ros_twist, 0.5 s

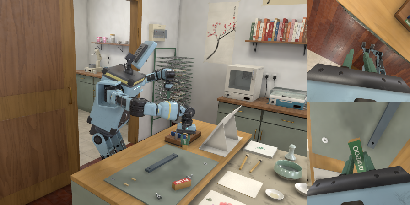R 582 -336 112, -2 -1 -100, -99 -17 2, 28. L 341 306 241, 0 0 -100, 1 -100 0, 30. Base. Camera 717 -1746 742, -23 94 -26, 97 25 4

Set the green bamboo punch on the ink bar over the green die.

right_twist: {linear: {x: -0.019, y: 0.247, z: 0.078}, angular: {x: -0.04, y: 0.06, z: 0.71}}
right_gripper: {position: 0.021}
left_twist: {linear: {x: 0.000, y: 0.000, z: 0.000}, angular: {x: 0.00, y: 0.00, z: 0.00}}
left_gripper: {position: 0.030}
cmd_vel: {linear: {x: 0.000, y: 0.000}, angular: {z: 0.000}}
